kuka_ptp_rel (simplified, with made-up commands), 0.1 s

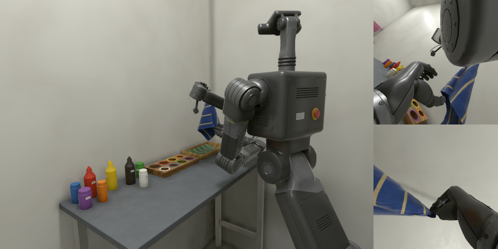R joints 68 -17 -62 74 -49 -115 -20, 516 0 424, 23 -97 -4, 96 22 17, 0, tips 10 50 122, 22 45 124, 0 54 128, -13 47 122, -28 49 110. L joints 24 -8 -75 78 -98 -115 148, 400 -19 220, 97 15 19, 22 -86 -46, 62, tips 15 -10 124, 21 -86 125, 4 -86 125, -13 -87 121, -28 -88 109. Torso joints 392. Base. Camera -572 827 448, 84 -53 -16, -54 -84 -3

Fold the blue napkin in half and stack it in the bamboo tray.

R: PTP_REL {A1 0.15, A2 -0.36, A3 0.19, A4 -0.54, A5 -0.06, A6 -0.18, A7 0.08}
L: PTP_REL {A1 0.06, A2 -0.14, A3 0.07, A4 -0.32, A5 -0.06, A6 -0.15, A7 0.24}
L: GRIP(62.0)
L: SET_thumb({thumb_x 0.1, thumb_y 2.0, thumb_z 0.0})
